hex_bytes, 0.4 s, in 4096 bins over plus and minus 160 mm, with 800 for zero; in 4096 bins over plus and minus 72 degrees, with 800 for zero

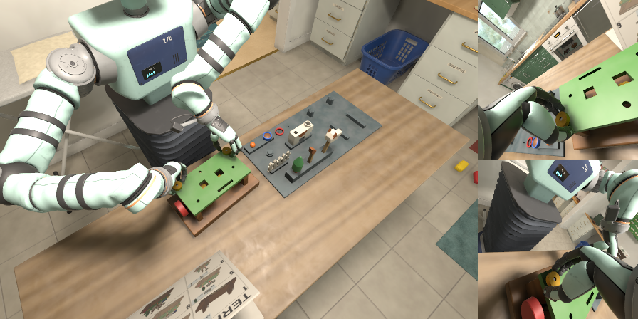R -174 578 296, 0 100 0, 33 0 94, 29, tips 12 18 105, 20 60 106, 5 60 105. L -47 579 406, -1 100 -1, -92 -1 39, 29, tips 13 -18 104, 20 -60 105, 6 -60 105. Base. Camera 699, -1 84 54, 100 1 0

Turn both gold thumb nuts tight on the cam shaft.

7F58007F87FF7F9715A458008008008008008008008008007FC80A7FB8017FF718A51800800800800800800800800800800800800
